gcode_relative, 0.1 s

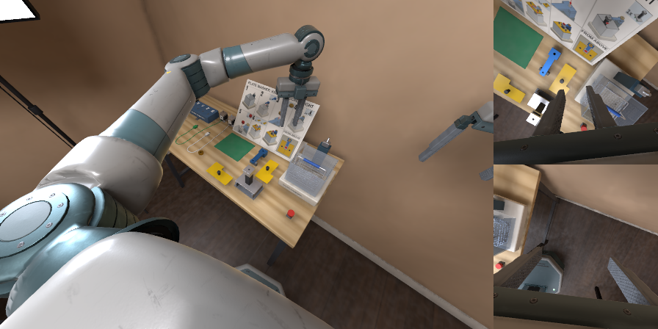R 648 -337 315, 0 0 -100, 0 -100 0, 128. L 673 145 273, 0 1 -100, 53 -85 0, 40. Base. Head 28 51. Camera 124 35 673, 55 30 -78, 47 -88 0

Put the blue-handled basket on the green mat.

T2 G91 G1 X-4.0 Y-11.0 Z-5.2 A0.1 B0.1 C4.0 S40.4
